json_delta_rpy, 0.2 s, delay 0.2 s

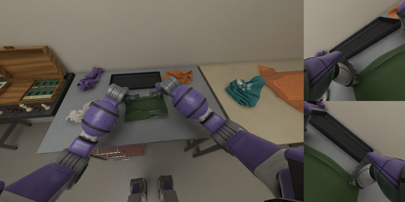R 547 -85 815, -1 0 -100, 99 11 -1, 0, tips 15 39 125, 20 50 125, 2 47 125, -13 47 122. L 527 112 816, 0 0 -100, -99 -10 0, 0, tips 15 -39 125, 21 -52 126, 3 -47 125, -13 -47 121. Base. Head -5 55. Camera 142 -6 1341, 57 -5 -82, -9 -100 0

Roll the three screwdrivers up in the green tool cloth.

{"right": {"position": {"x": -7.3, "y": -0.5, "z": 14.2}, "rotation": {"roll": -0.2, "pitch": -0.9, "yaw": 0.1}}, "left": {"position": {"x": -7.8, "y": -0.8, "z": 15.3}, "rotation": {"roll": 0.3, "pitch": -1.1, "yaw": 0.0}}}
